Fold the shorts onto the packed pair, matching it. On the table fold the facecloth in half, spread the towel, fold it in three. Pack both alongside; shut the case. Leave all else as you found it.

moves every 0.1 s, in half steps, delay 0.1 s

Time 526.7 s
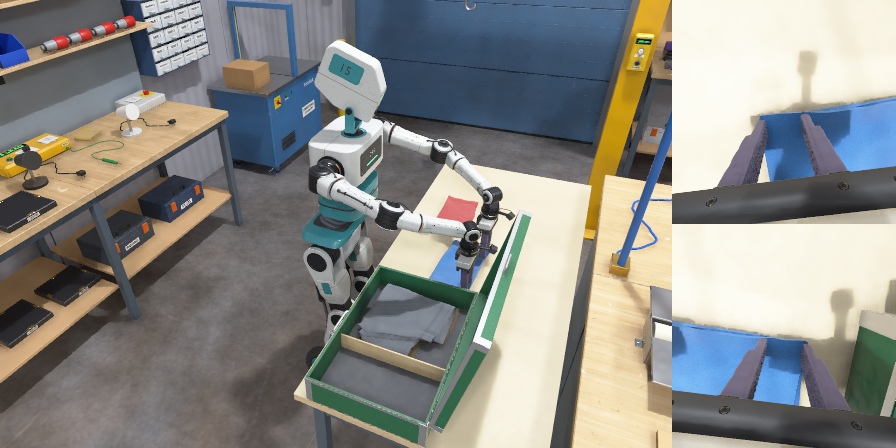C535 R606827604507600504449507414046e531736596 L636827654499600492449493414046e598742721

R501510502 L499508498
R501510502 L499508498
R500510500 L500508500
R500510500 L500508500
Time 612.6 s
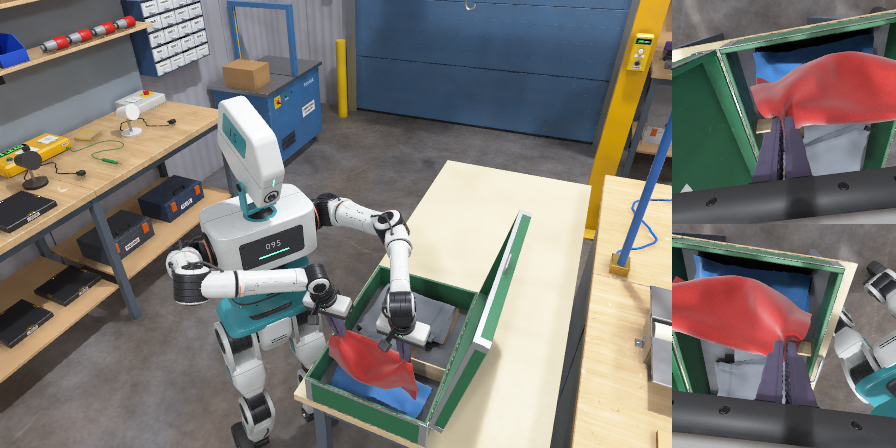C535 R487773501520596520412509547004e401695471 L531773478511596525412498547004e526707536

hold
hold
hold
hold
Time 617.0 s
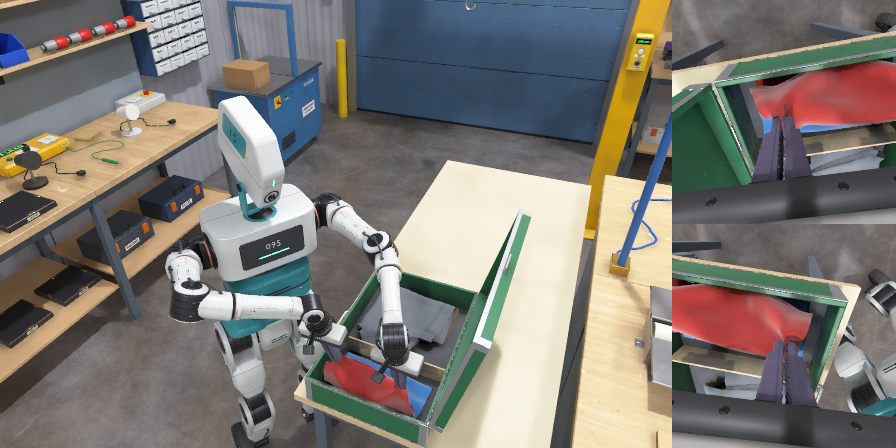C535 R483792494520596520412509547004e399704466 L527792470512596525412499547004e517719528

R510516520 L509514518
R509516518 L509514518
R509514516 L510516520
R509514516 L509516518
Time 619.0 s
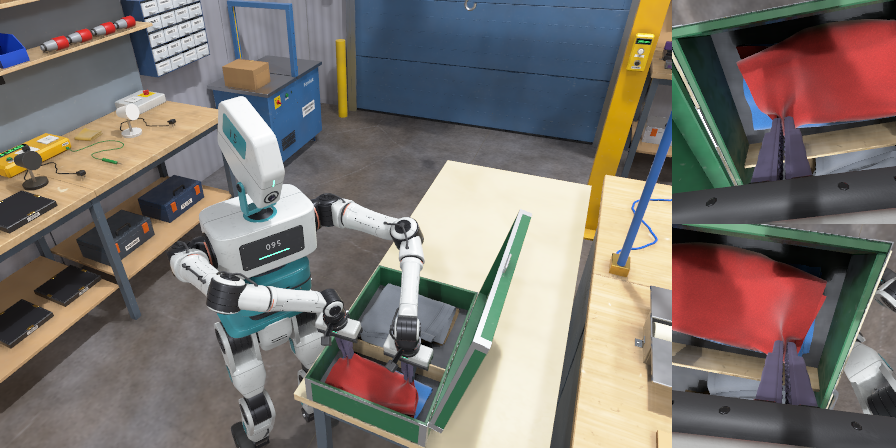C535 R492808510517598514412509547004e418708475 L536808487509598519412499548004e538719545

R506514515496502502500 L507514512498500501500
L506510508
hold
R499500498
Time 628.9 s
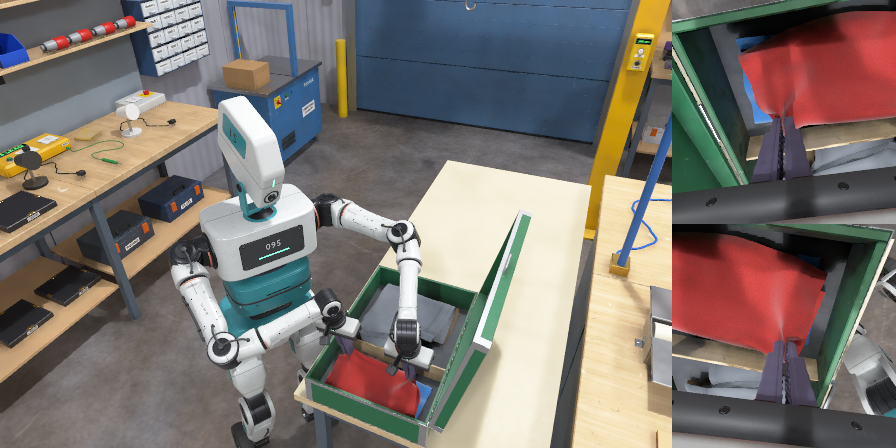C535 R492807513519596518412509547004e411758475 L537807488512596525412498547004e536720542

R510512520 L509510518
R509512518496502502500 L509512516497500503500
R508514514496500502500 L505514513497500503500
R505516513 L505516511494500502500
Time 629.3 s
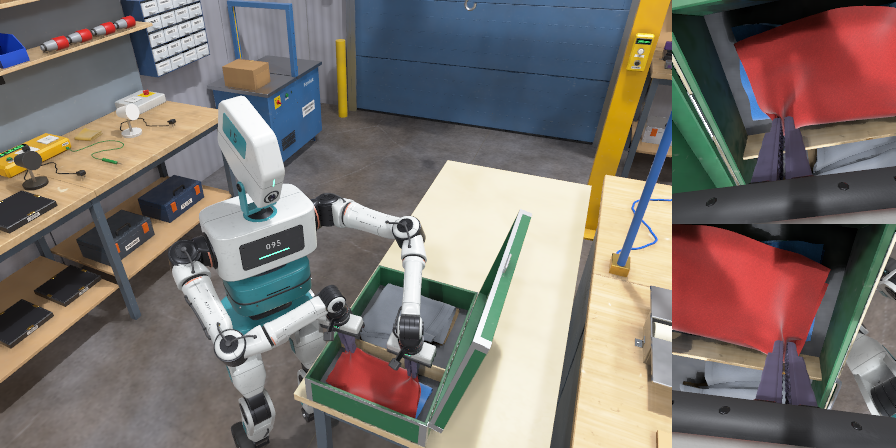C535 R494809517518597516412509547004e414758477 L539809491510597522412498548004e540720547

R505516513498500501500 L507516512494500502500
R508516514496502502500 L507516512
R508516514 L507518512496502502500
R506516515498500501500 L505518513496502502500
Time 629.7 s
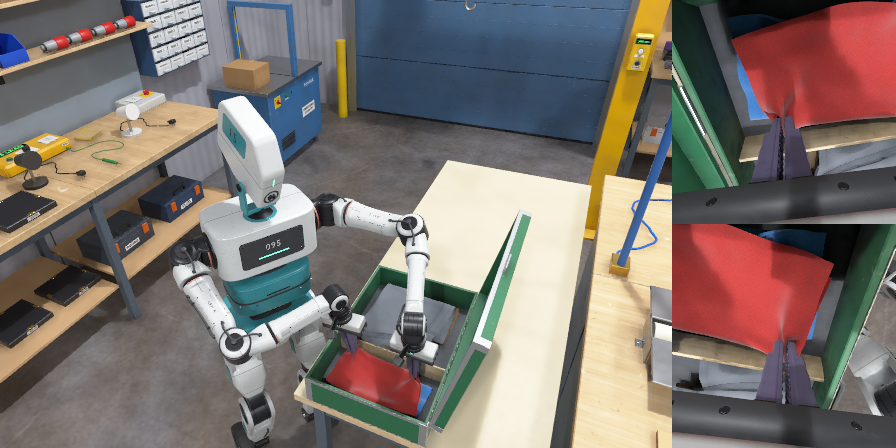C535 R496812520517598513412509547004e417759480 L541813494508598519412498547004e543721551

R507516512496500502500 L505516513494500502500
R506518510494502502500 L506516510495500504500
R506518510494502502500 L506518510495500504500
R505520511494502502500 L504520509494500502500
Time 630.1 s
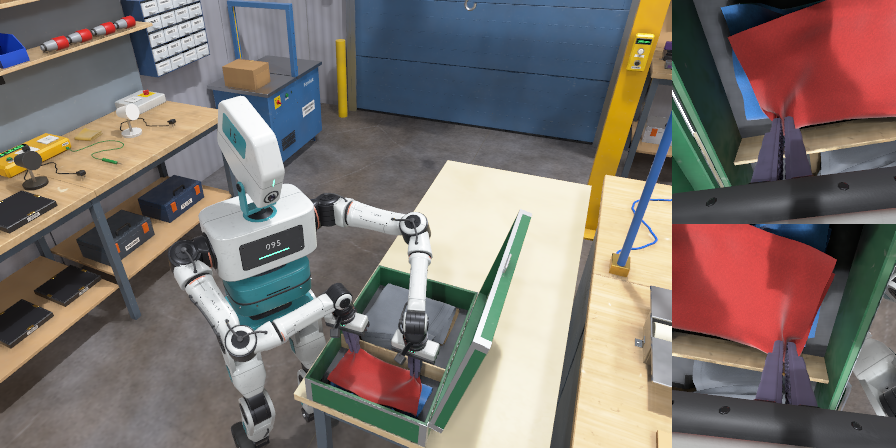C535 R497816522516598511412509547004e420760482 L542816497506599516412498548004e546722555

R506520510494500502500 L504520509494500502500
R504516509496500502500 L503516507494502502500
hold
hold
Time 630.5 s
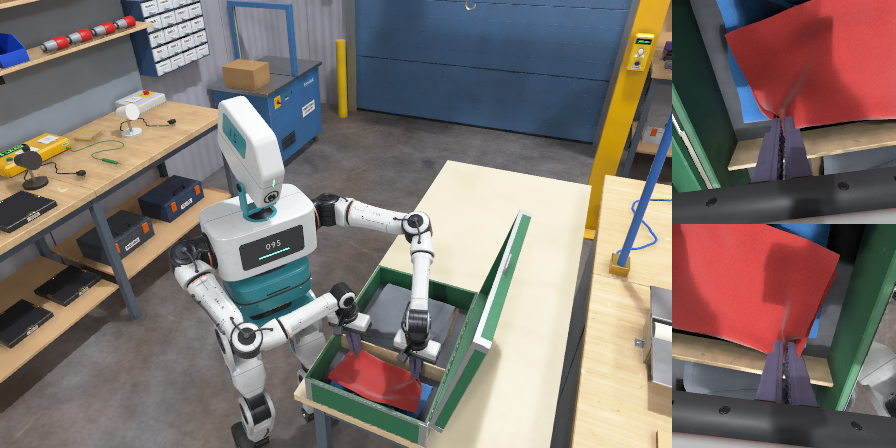C535 R498820524514599507412509547004e423760485 L543820498504599512412498548004e548724559

hold
hold
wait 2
R501502502
hold
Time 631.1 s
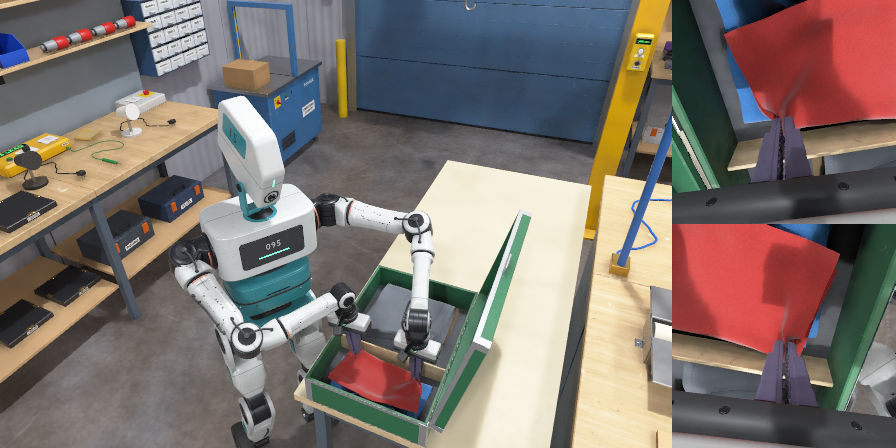C535 R498820525514599507412509547004e422761485 L543821498504599511412498548004e548724559

hold
hold
hold
R498512496500502506500 L501514497498500505500
R497524493500502511510 L501524497497500508510
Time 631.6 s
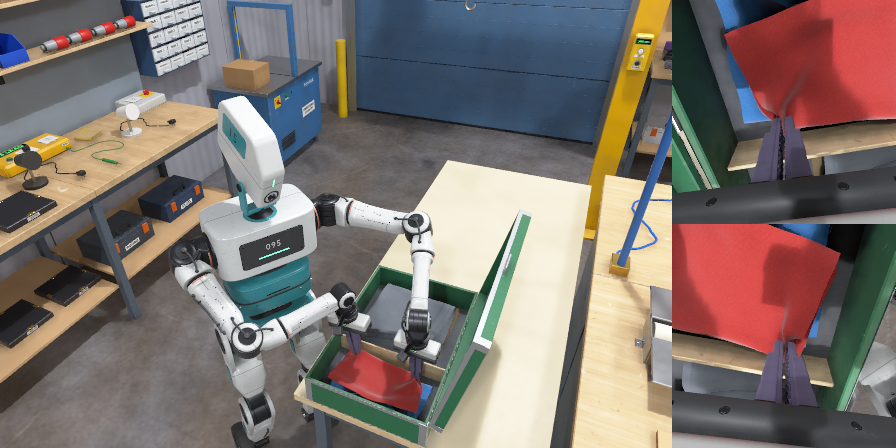C535 R498821525514599507412509547004e423761485 L543821498504599511412498548004e548724559

R495520498 L506520498
R491508504499500503517 L508510494498500501518
R491502504e500502500 L510506494e498498494
R493502503500500500521 L508504494500500500516
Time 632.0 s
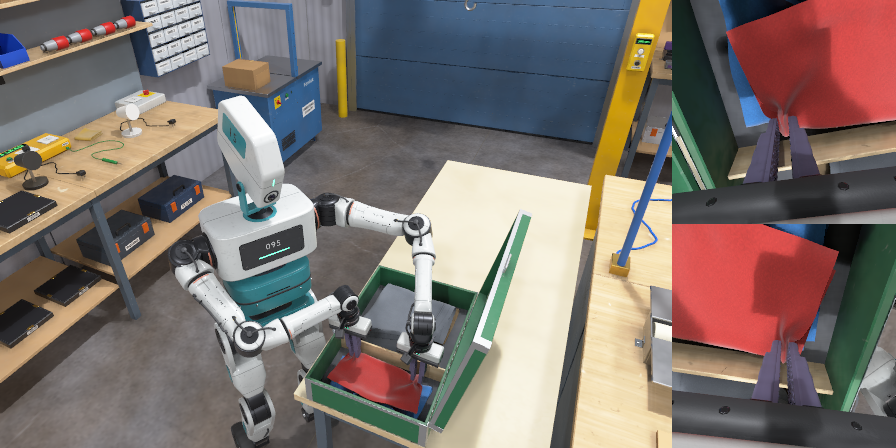C535 R497824525509599507412505547019e424761487 L544824497501600510412496547022e549726560

R493500503 L508500494
R491500504500500500508 L507498497500500500509
R491500504 L509500496
R493500503500502500507 L509500496500500500507
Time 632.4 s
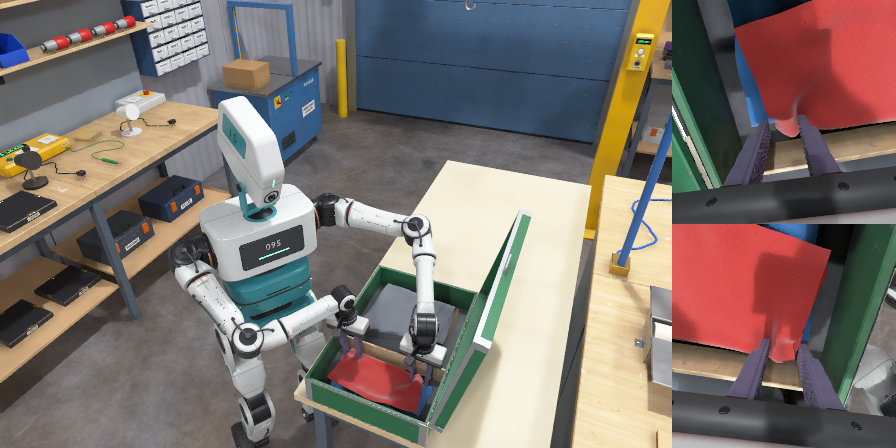C535 R495824525509599507412505547038e423762486 L546824496501600510412496547038e548726558

R493500505 L507500495
R493498505500500500503 L507498495
R494496502 L506496498
R496490502 L504490498
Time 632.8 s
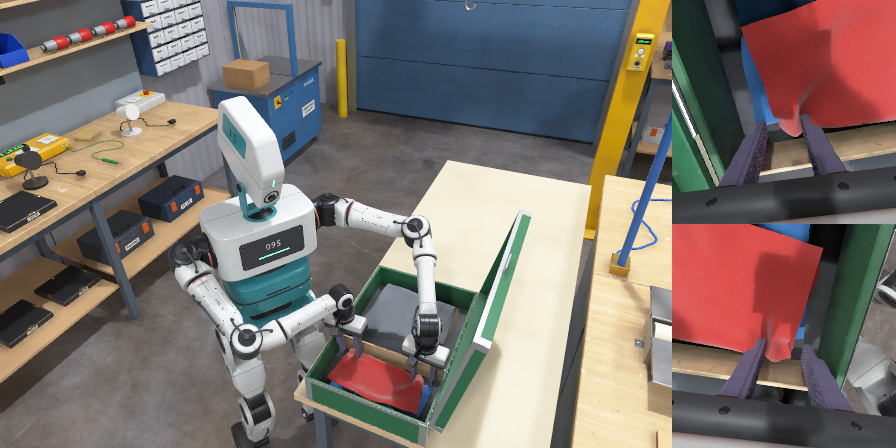C535 R494824526509599507412505548048e422762486 L548824496501600510412496548045e548726558

R497468499 L500468496
R497446493 L496446495
R497438486498500501500 L492438492498500501500
R495440483496500500497 L491440489496500500500
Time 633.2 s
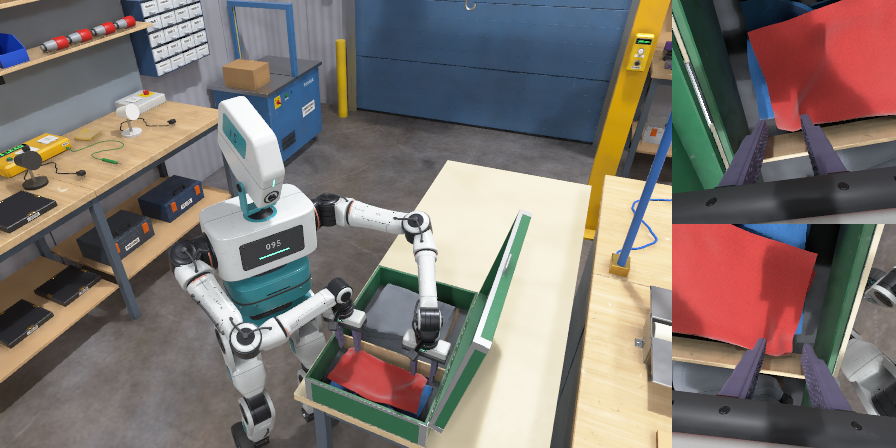C535 R493816525509599506412505548048e422760484 L547816495501600509412496548045e548723559

R494442481494500500500 L490444487496500500500
R493442479494500500500 L490444487496500502500
R493444479496500500500 L488444486496500502500
R493444479496500500500 L488442486496500502500
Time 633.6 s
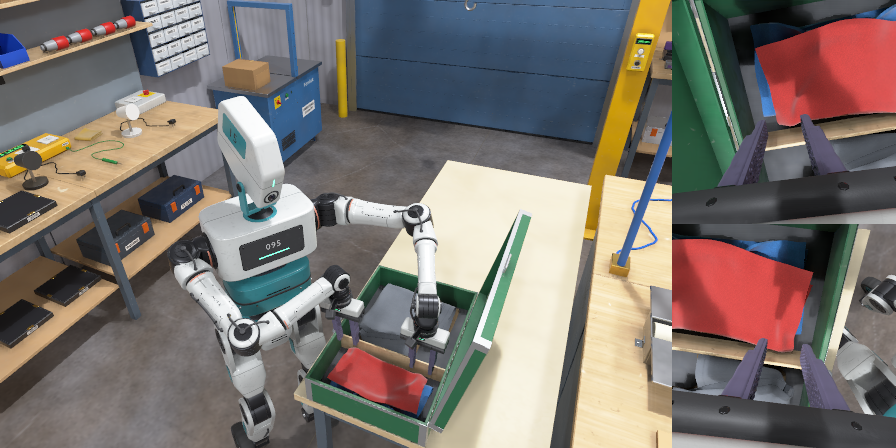C535 R492803521510599502412508548045e423753481 L545803492500600506412498548045e548718561

R491442478494500502500 L488440481496500502500
R487440475494500502500e498442479 L486440477496500502500
R487440473496500502500e493420473 L485442474
R486440471497500503500e487412473 L484440472498500501500
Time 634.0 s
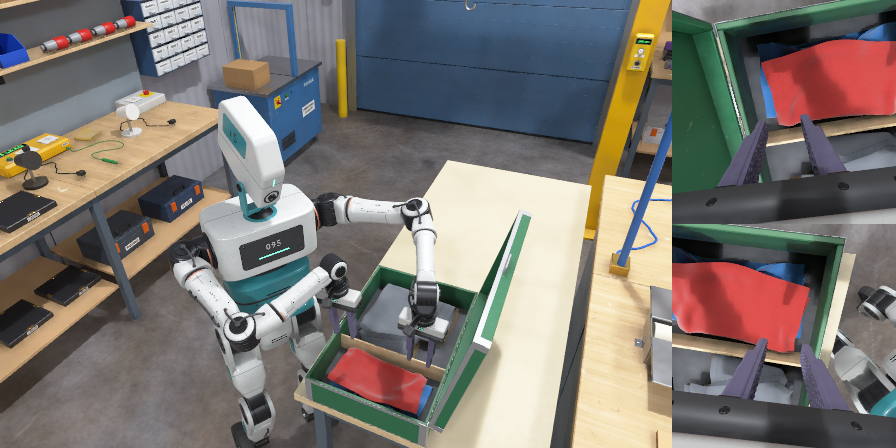C535 R489790516509600498412509547045e423744478 L542790488499600503412498548045e547713560

R487440473497500503500e488420481 L483440475498500501500
R489444474497502503500e489434489 L486444476496500502500e485476485
R494466485e493462494 L491466484e489482489
R498488494498500501500
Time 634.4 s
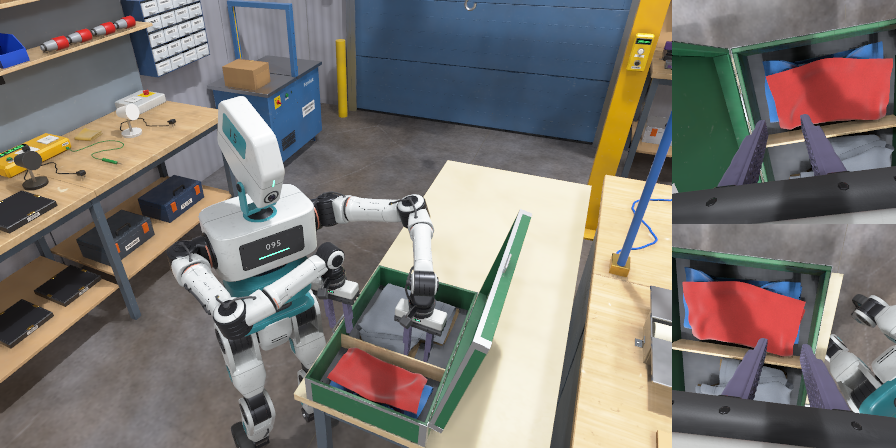C535 R487777510507600496413508548045e420727473 L539777482498600501412498548045e544707557

hold
hold
R481494491500486500500e482486488 L502482510494500502489
R459490480500472500500e459474474 L503462518491500504500
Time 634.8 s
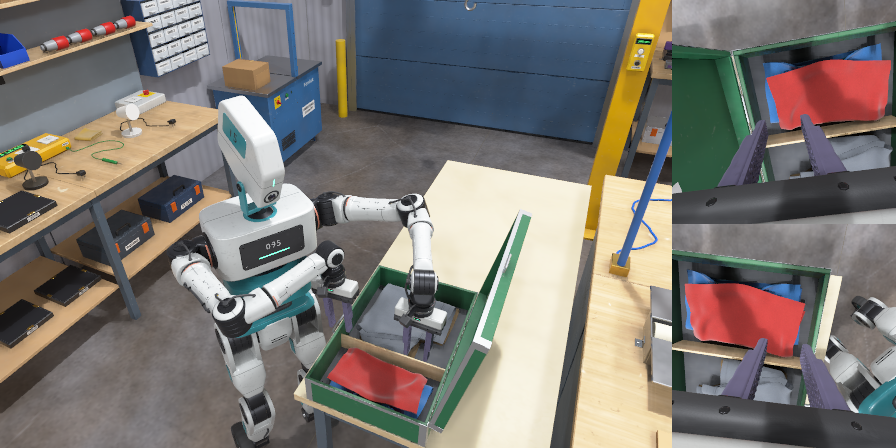C535 R486777510507600496412508546045e420725473 L539777482498600500412498548045e544706556

R450486478500468500500e451482470 L504452520488500503500
R450486478499466503500e455492475 L501454519488502503500
R451488477499466503500 L504456520489502505500
R451488477499468503500 L504456520489500505500
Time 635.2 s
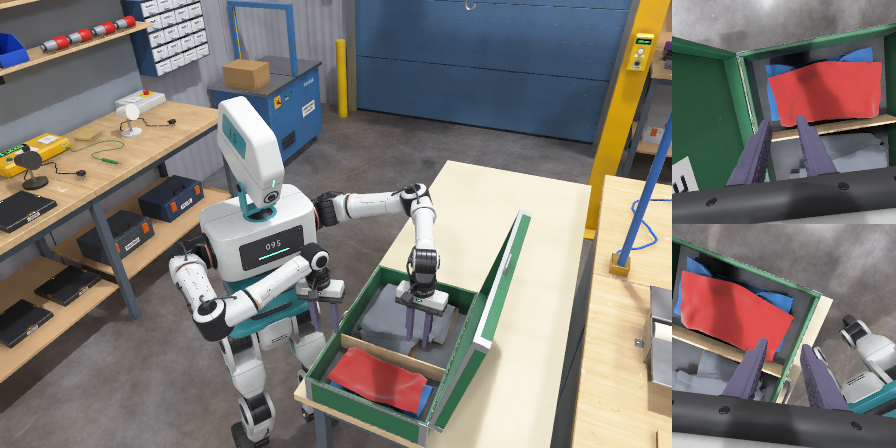C535 R476774505508600497403508523045e410721467 L539767486496600491412501548034e547703566

R451488477499468503500 L502454521489500505500
R451488477499468503500e449484482 L502454521489502505500
R451488477499468503500e446474484 L504456520489502505500
R451486477499468503500e446484485 L504456520488500503500
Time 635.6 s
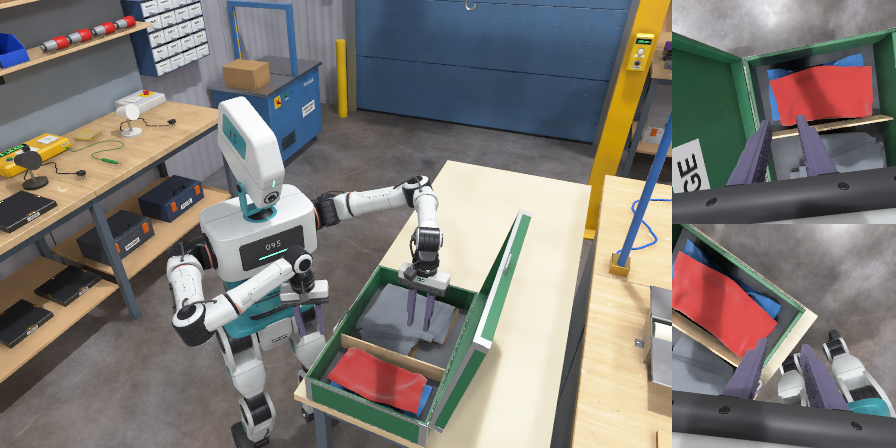C535 R465771500507600498400507499045e399720463 L540757491493598482413502549034e550702576

R451488477501468502500e447496487 L502454521488500503500
R451488477501468502500e450500490 L502456521489502505500
R451486477499468503500 L503454518489502505500
R451488477499466503500e448490495 L504456520488500503500
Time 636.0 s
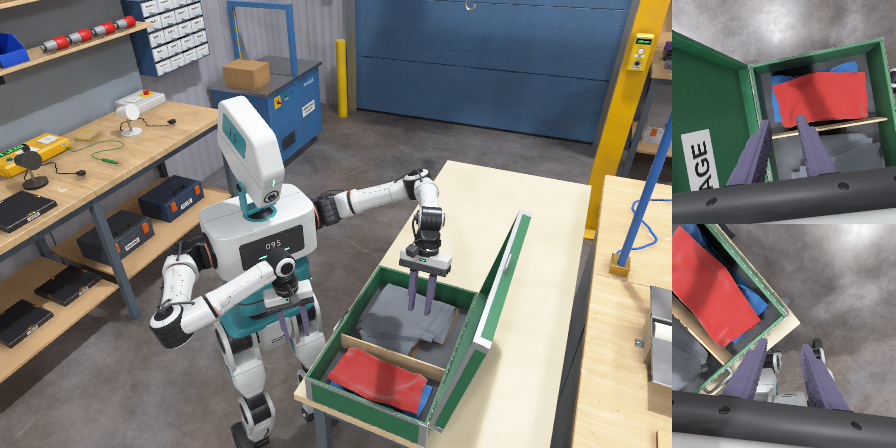C535 R454768495507600499404506474045e387718460 L541747495490596473413505549034e552701585

R451488477499466503500e443480498 L504454520488500503500
R451488477499468503500 L506454519489502505500
R451492477499468503500 L519452520489502505500
R451498477499468503500 L534452519486500503500
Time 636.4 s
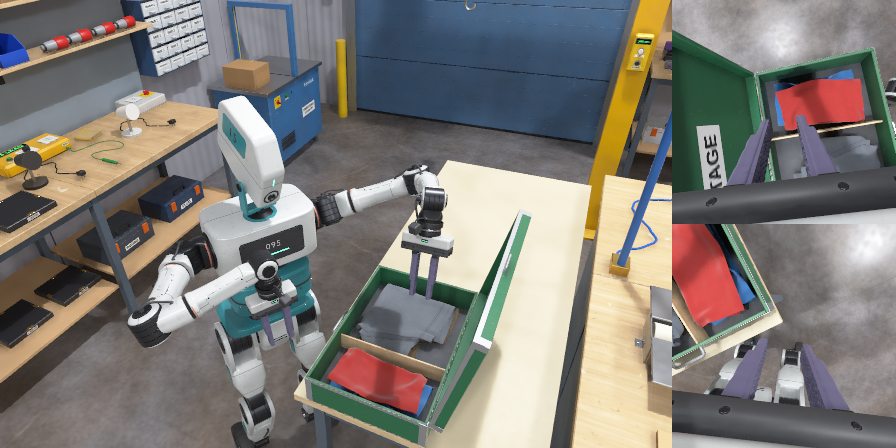C535 R443766490506600500413505451045e375716459 L542737500487593465413507549034e553702593

R451500477499468503500 L540448518486500503500
R450502478499466503500 L540448518486502503500
R451502475499466503500 L540448518486502503500
R451500475498468501500 L540448518486500503500e497494519
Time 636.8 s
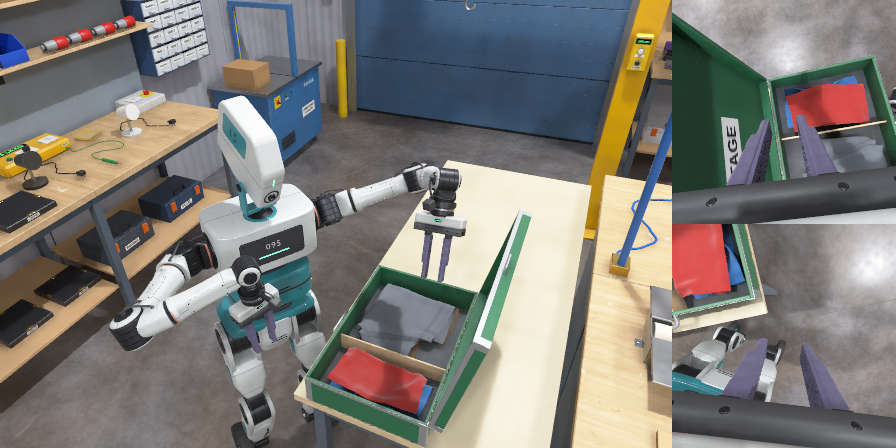C535 R432766485504600501429504430045e363719460 L551726504484588455413510549034e553703599

R451500475499468503500e438498513 L541448520486500503500
R450502478499466503500e440486518 L541448520486502503500
R451500477499466503500 L540448518486502503500
R451500477499466503500 L540448518486500503500
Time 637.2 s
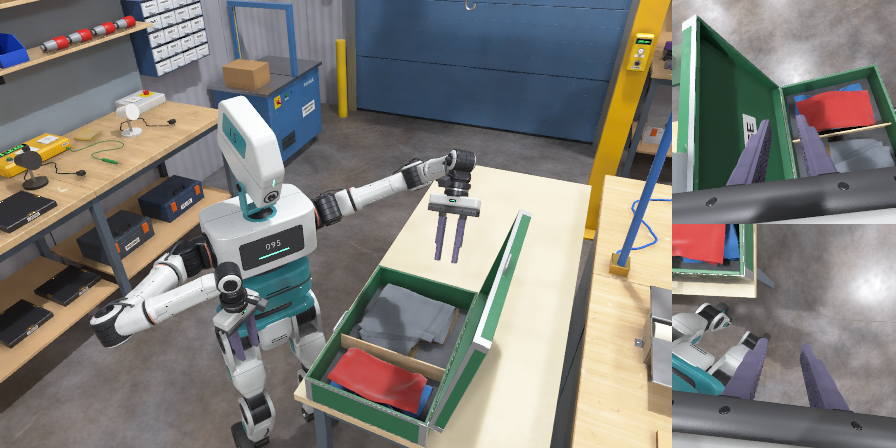C535 R422766480504600501448502414045e350719463 L560714508481582446413512549034e553702602

R449502476499468503500 L540448518486500503500
R449502476499468503500 L540448518488500503500
R451500475499466503500 L540448518488500503500
R453500476500466500500 L543454515486502503500
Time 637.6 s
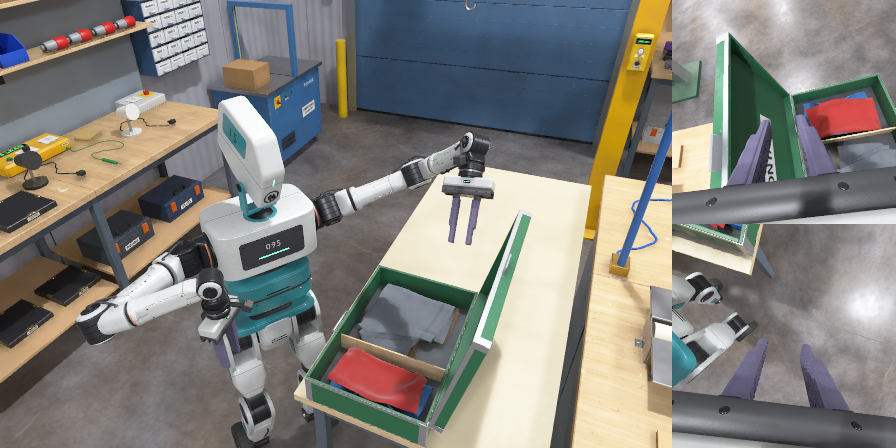C535 R411766474502600501471501404045e339721467 L569702512478576438413514548034e552700602

R454504478500468500500 L553482498487502499500
R454506478499470503500 L564512476489500494500
R456506477499472503500 L571528467489500494500
R459506478499472503500 L571530467489500494500
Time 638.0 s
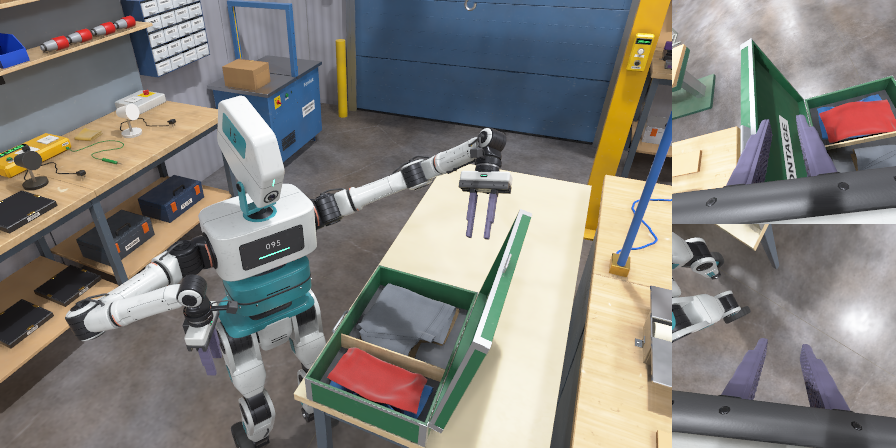C535 R400767470501600501495501400045e329723473 L581700510478570432414520547034e552699598

R457506479499472503500 L569528469488498492500
R459506480498474501500 L565524469488498492500
R476504488498482501500 L542516481
R492502497
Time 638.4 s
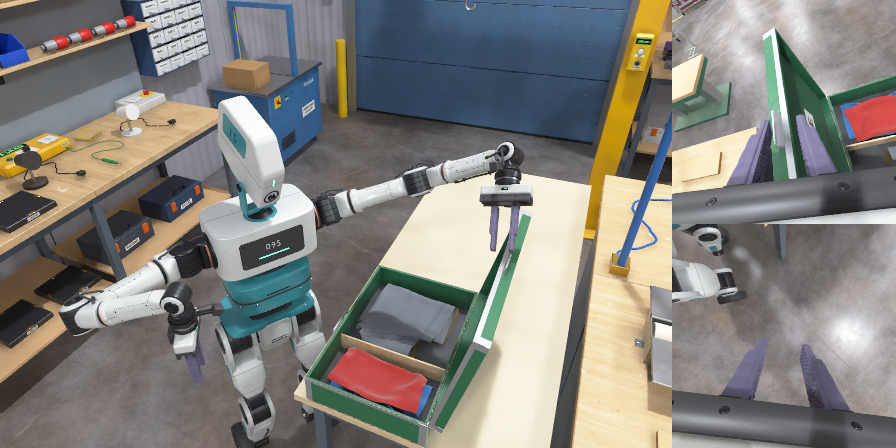C535 R392768465501600500515500401045e322725479 L595706503481564426415527546034e552700588

hold
hold
hold
L501500497500500500504
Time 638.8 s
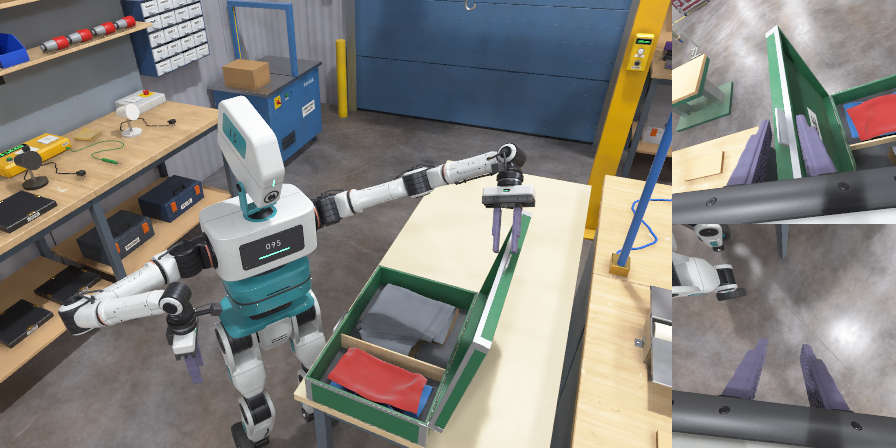C535 R391768465500600500516500401045e321725479 L596706503481564426415528545034e552699586

L500504496
L498508494501500502500
L498508494502500504500
L499508492
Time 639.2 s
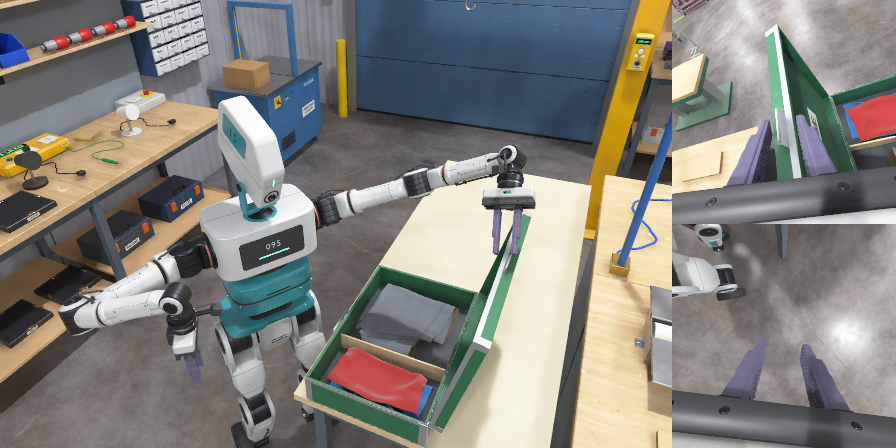C535 R391768465500600500516500401045e321725479 L595707502481564426415527545038e552700586

L499508492501500502500
L499508492
L500508494501500502500
L500510494502502504500
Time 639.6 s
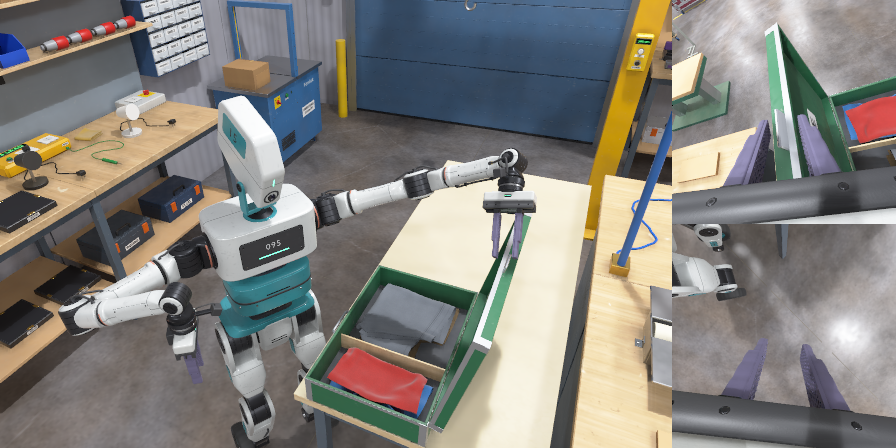C535 R391768465500600500516500401045e321725479 L595709501480565426415525545038e552700585

L499510492
L497508493503500501500
L498508494
L500508494501500502500
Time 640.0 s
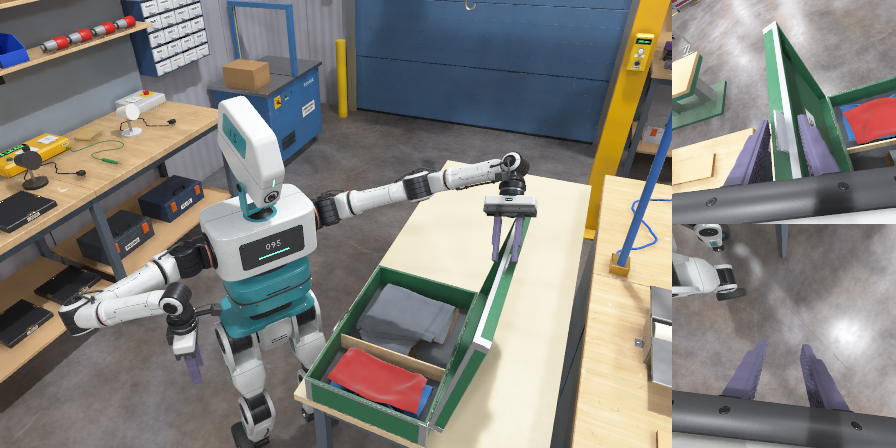C535 R391768465500600500516500401045e321725479 L595711499478565428414523546038e551700582

L500510494502500504500
L499510492
hold
hold
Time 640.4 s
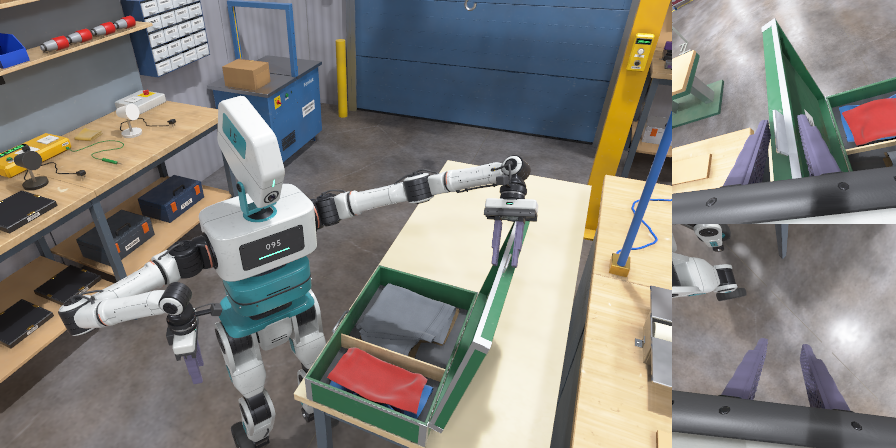C535 R391768465500600500516500401045e321725479 L595713498477566428414521547038e551701580

hold
L498498501501500502496
L494498502
L491498504
L490498508
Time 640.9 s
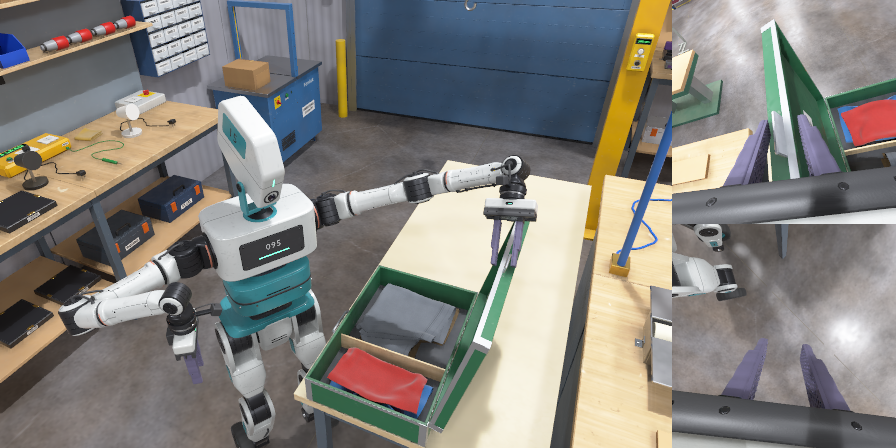C535 R391768465500600500516500401045e321725479 L594713498477566428414520547038e551701580

L490496508499500503500
L488496507502500504500
L488498507
L488498507
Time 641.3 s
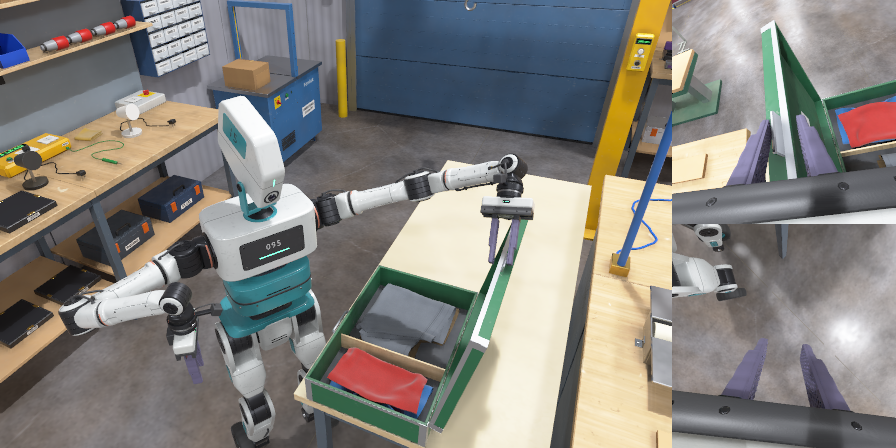C535 R391768465500600500516500401045e321725479 L592712499476566428413519546035e552702585

L488498507501500502500
L488498507
L488498507501502502500
L488498507501502502500
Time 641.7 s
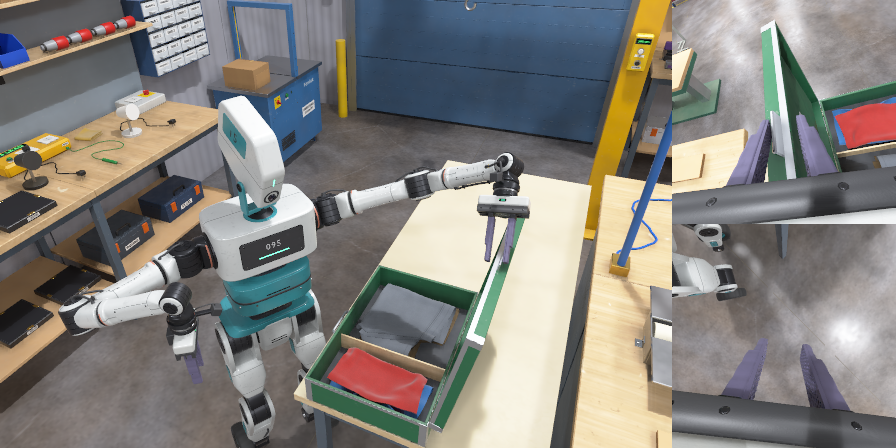C535 R391768465500600500516500401045e321725479 L590711500476566428413519546035e553703588

L488498507
L488498507501500502500
L488500507
L490500506
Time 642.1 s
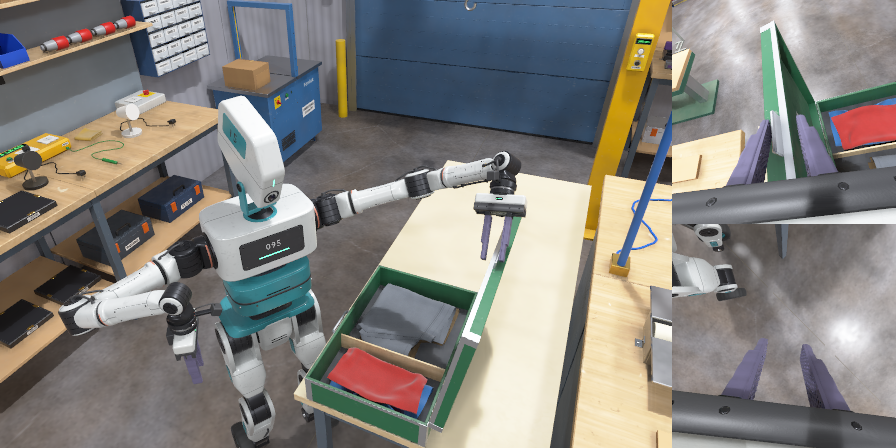C535 R391768465500600500516500401045e321725479 L587711502475566429413517546035e553704591

L490498506501502502500
L490498506
L488498507501500502500
L488498507e500496515
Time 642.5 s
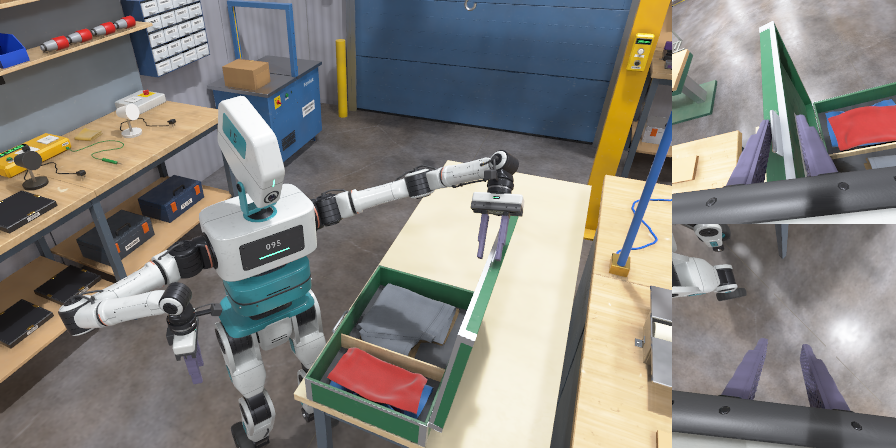C535 R391768465500600500516500401045e321725479 L585711503475566429413517546035e554705593

L487498505501500502496
L489498505
L489498505501502502500
L488498507
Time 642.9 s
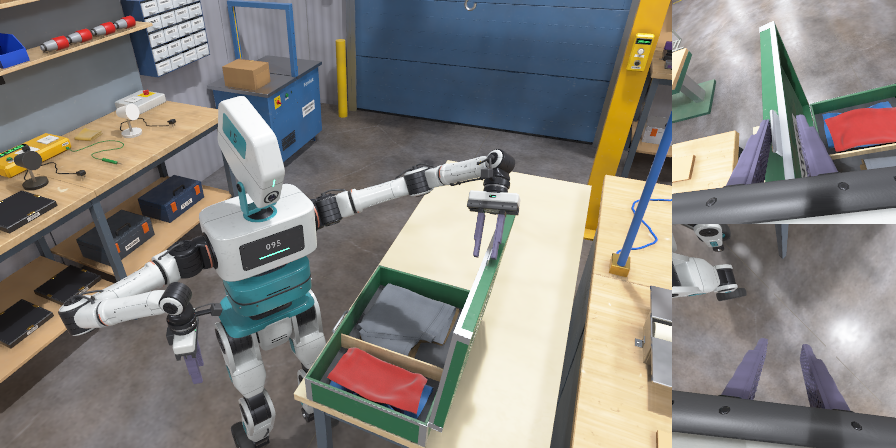C535 R391768465500600500516500401045e321725479 L583710504474566429413515546035e554704597

L488498507
L490498506503500501500
L490498506
L487498505501500502497
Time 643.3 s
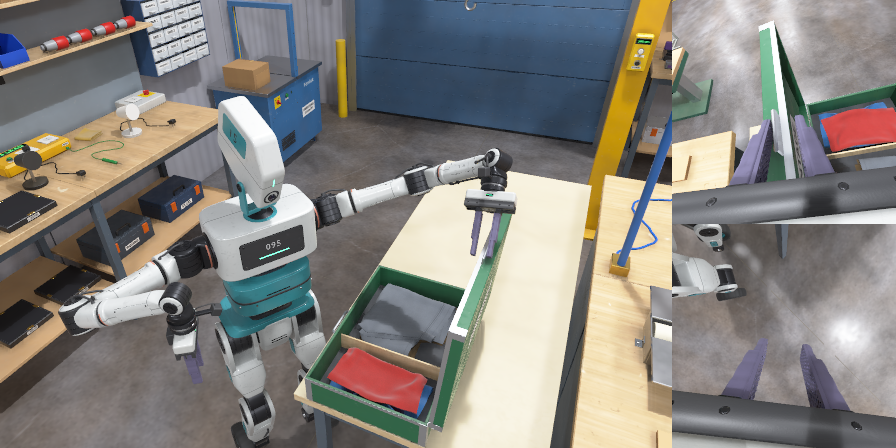C535 R391768465500600500516500401045e321725479 L581710505473566430413514547031e554705598

L489498505
L489498505
L490498506501502502500
L488498507
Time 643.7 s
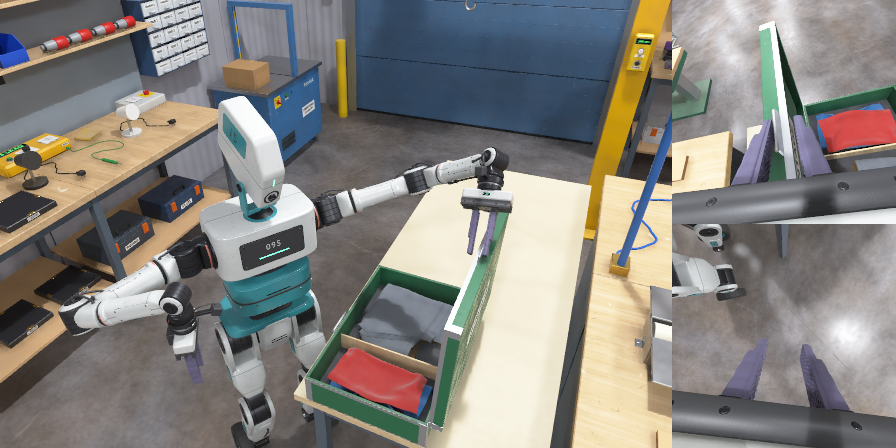C535 R391768465500600500516500401045e321725479 L579710506473566430412513546028e554706600

L488498507501500502500
L489498505501500502494
L489498505501500502500
L487498505502500504500
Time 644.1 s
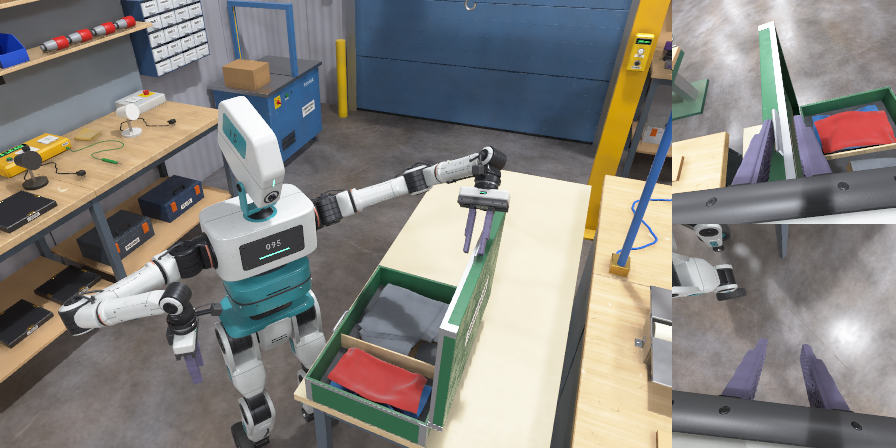C535 R391768465500600500516500401045e321725479 L576710508472566431412512547028e554706602

L488498507
L490500506502500504495
L490500506
L490500506502502504500
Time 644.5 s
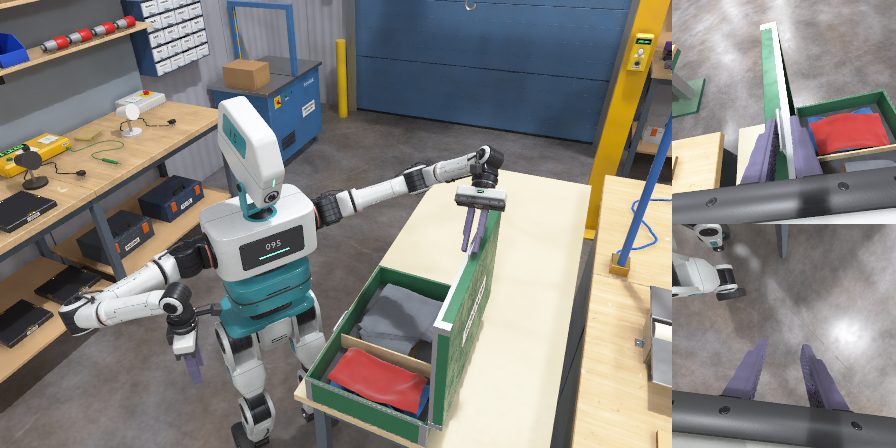C535 R391768465500600500516500401045e321725479 L574709509471566431412509546017e554707603

L490500506
L489502505503500501496
L487502505
L489500505500500500500
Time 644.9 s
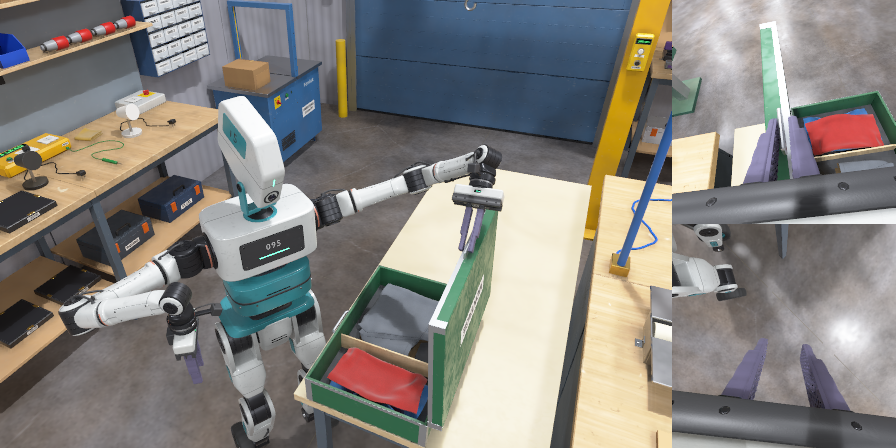C535 R391768465500600500516500401045e321725479 L572709510470567432412507547013e554707604

L489500505497500499500
L490500506498500496500
L490500506498500496500
L492500506
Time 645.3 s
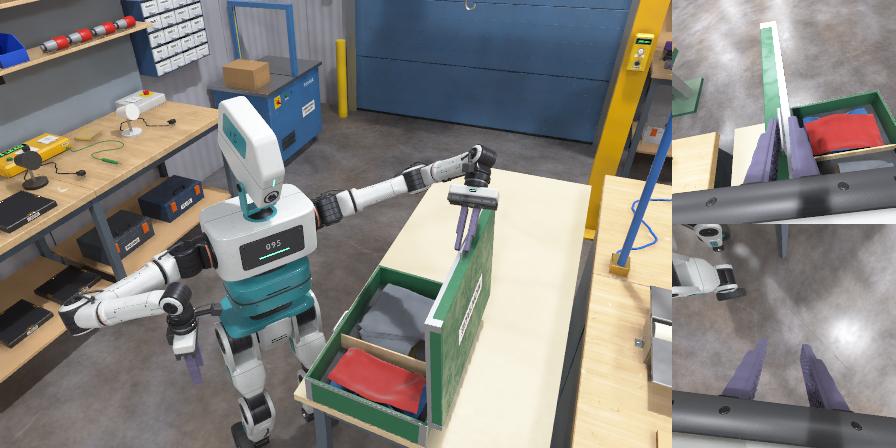C535 R391768465500600500516500401045e321725479 L569710511471567431412510547013e554708607

L492500506498502496500
L489500505
L489500505498500496500
L490500506
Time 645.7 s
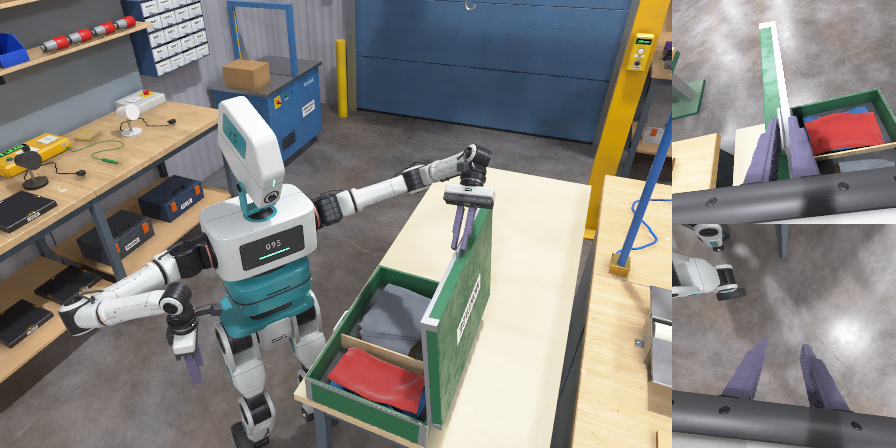C535 R391768465500600500516500401045e321725479 L567710512472567431413512547013e554710610

L490500506497500499500
L491502504497502497500
L492502506
L490502506499500498500
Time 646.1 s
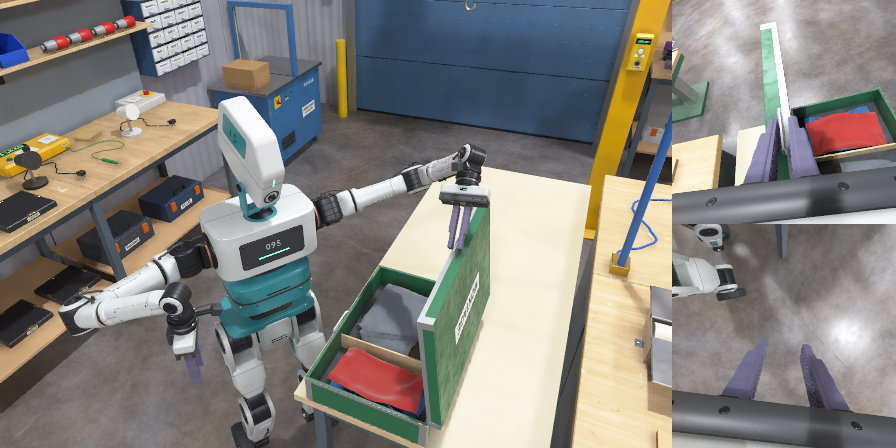C535 R391768465500600500516500401045e321725479 L565710514473566429413515547013e554711612

L489500505498500496500
L491500504498500496500
L491502504
L490502506499500498500
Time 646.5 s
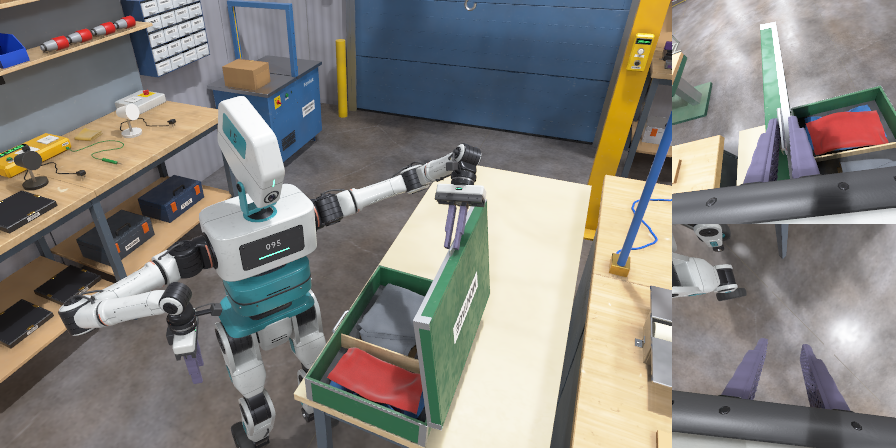C535 R391768465500600500516500401045e321725479 L563710515475566429413517546013e553713615

L490502506498500496500
L492502506498500496500
L492502506
L491502504499500498500
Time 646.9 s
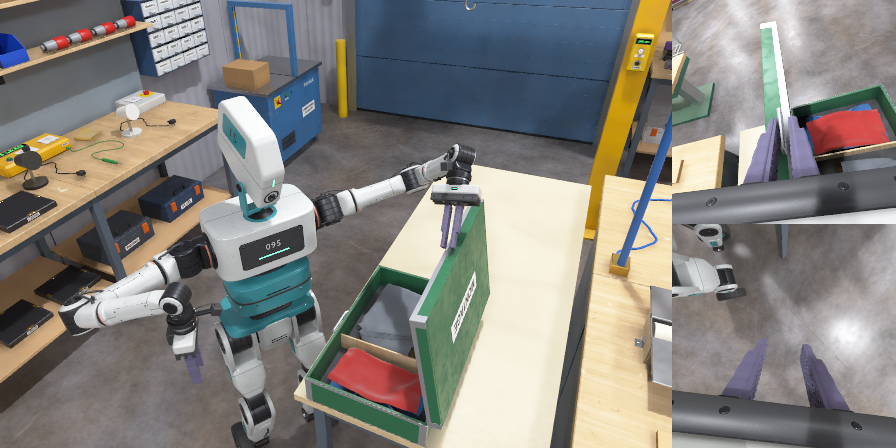C535 R391768465500600500516500401045e321725479 L561711516477565428413520546013e553714617

L491500504498500496500
L490500506498500496500
L490502506498502496500
L489502505
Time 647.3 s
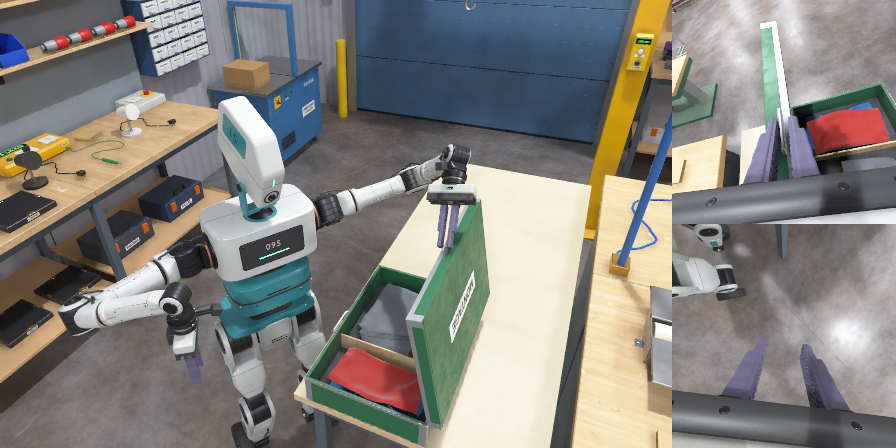C535 R391768465500600500516500401045e321725479 L559711517478565427414522546013e552715619

L491502504497500499500
L492502506497500497500
L492502506498500496500
L491502504
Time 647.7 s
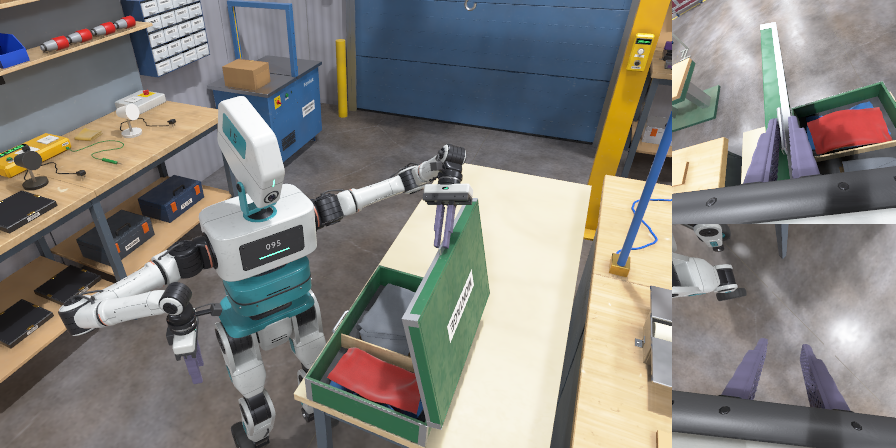C535 R391768465500600500516500401045e321725479 L557711518480564426415525546013e552717621

L491502504499500498500
L492504506498500496500
L490504506498500496500
L489502505498500496500
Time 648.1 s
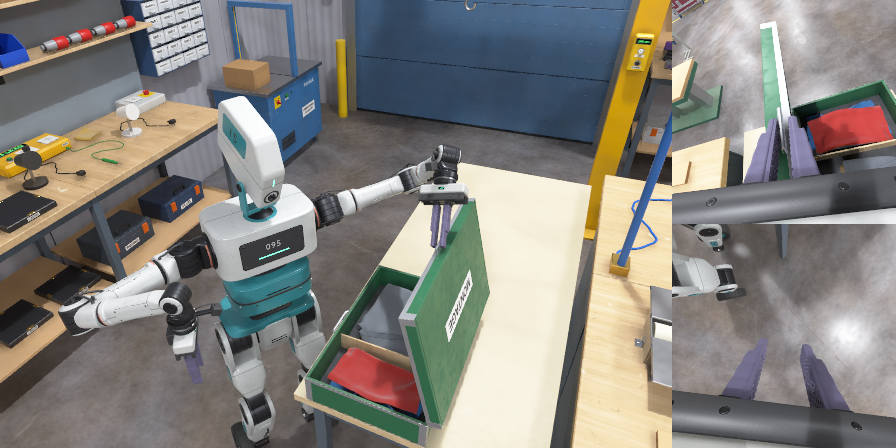C535 R391768465500600500516500401045e321725479 L555712519481564426415527545013e551718623

L491502504
L492502506499500498500
L492502506497500497500
L491502504
